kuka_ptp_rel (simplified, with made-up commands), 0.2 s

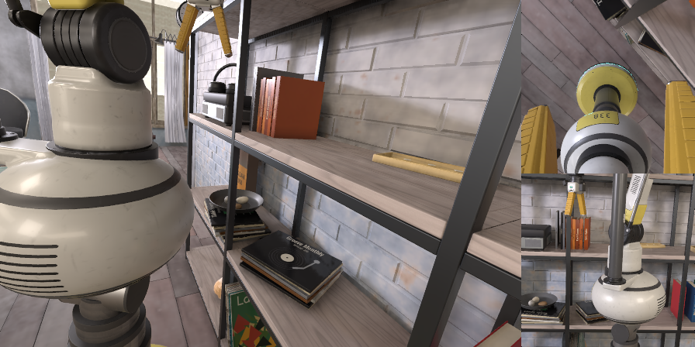R joints 13 -17 99 0 90 -13, 354 -76 675, 0 0 -100, 0 -100 0, 111. Torso joints 135. Camera -421 -318 572, 96 6 -28, 9 -99 10

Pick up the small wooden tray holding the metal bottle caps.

PTP_REL {A1 0.03, A2 0.03, A3 0.18, A4 0.00, A5 0.00, A6 -0.03}
GRIP(111.0)
SET_torso({t1 -18.9})
